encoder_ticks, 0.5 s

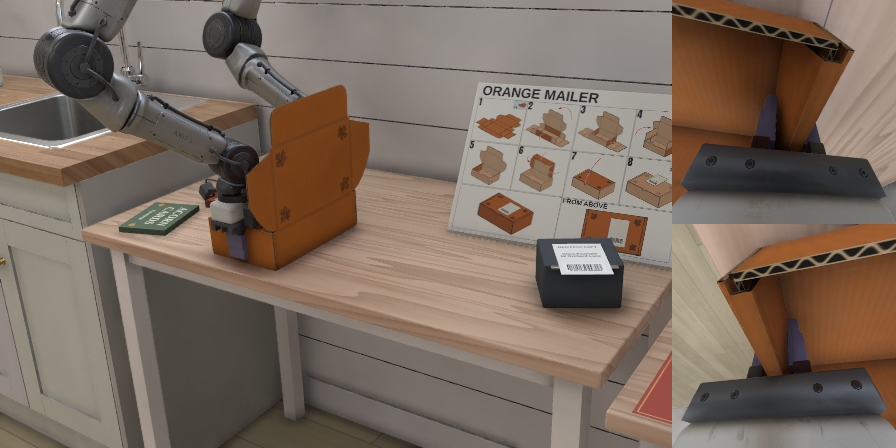R joints -35 30 -37 100 -2 -55 71, 36 -222 805, 0 0 -100, 40 92 0, 12. L joints -26 -6 -33 87 -18 -69 11, 132 -6 815, -1 -2 -100, 41 91 -2, 18. Torso joints 618. Base. Camera 572 -1533 1395, -24 90 -36, 97 24 -6
1648,2390,1623,3187,2031,1422,2855,12,1754,1982,1671,3042,1839,1265,2179,18,618,0,0,2048

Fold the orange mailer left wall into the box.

1651,2389,1622,3180,2032,1422,2853,12,1772,1975,1675,2985,1822,1298,2196,10,616,0,0,2048
